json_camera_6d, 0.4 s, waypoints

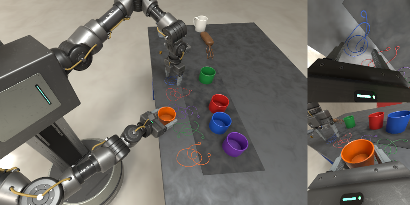R 63 60 776, 73 -34 60, 66 58 -48, 79. L 109 -134 962, 1 64 77, 63 60 -50, 82. Camera 679, -1 -63 -77
{"right": {"position": [0.063, 0.060, 0.776], "rotation": [0.182, -0.744, -0.643, 0.662, 0.576, -0.480], "gripper": 0.079}, "left": {"position": [0.109, -0.134, 0.962], "rotation": [0.778, -0.489, 0.395, 0.629, 0.597, -0.499], "gripper": 0.082}}

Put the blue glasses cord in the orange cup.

{"right": {"position": [0.063, 0.060, 0.776], "rotation": [0.183, -0.744, -0.642, 0.662, 0.576, -0.480], "gripper": 0.073}, "left": {"position": [0.107, -0.135, 0.964], "rotation": [0.778, -0.489, 0.395, 0.629, 0.597, -0.499], "gripper": 0.086}}
